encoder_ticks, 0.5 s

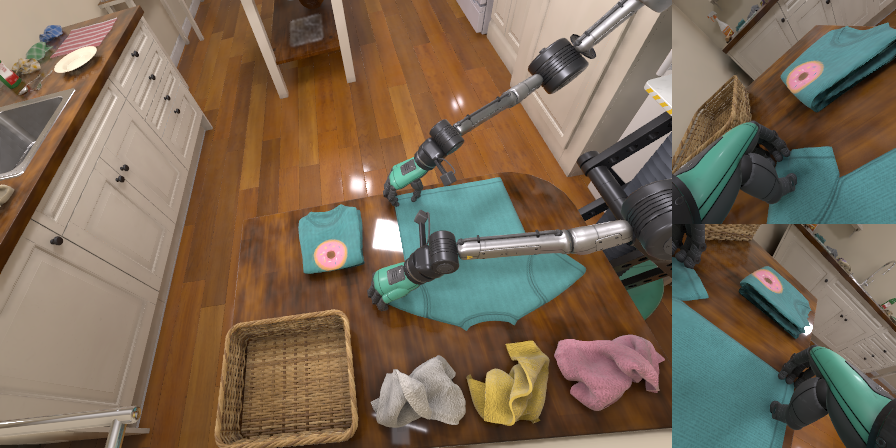R joints 35 9 -35 69 5 -60 33, 600 -96 796, 0 -1 -100, 100 -1 0, 33, tips 14 23 124, 21 71 125, 4 71 125, -12 71 122, -28 73 109. L joints 49 2 -16 38 6 -46 11, 682 165 796, 1 0 -100, -100 1 -1, 26, tips 15 -28 124, 21 -68 125, 4 -69 125, -12 -65 122, -28 -67 109. Torso joints 316. Base. Camera 681 465 1556, 13 -56 -82, -98 7 -20
2448,2153,1653,2837,2101,1361,2425,33,14,23,124,21,71,125,4,71,125,-12,71,122,-28,73,109,2610,2067,1870,2481,2116,1524,2170,26,15,-28,124,21,-68,125,4,-69,125,-12,-65,122,-28,-67,109,316,0,0,2048

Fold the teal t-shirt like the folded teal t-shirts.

2440,2156,1652,2843,2097,1363,2430,0,18,59,112,20,51,120,4,60,122,-12,64,122,-28,66,109,2598,2070,1870,2496,2115,1516,2171,4,17,-46,119,21,-58,123,4,-62,124,-12,-63,122,-28,-65,109,316,0,0,2048
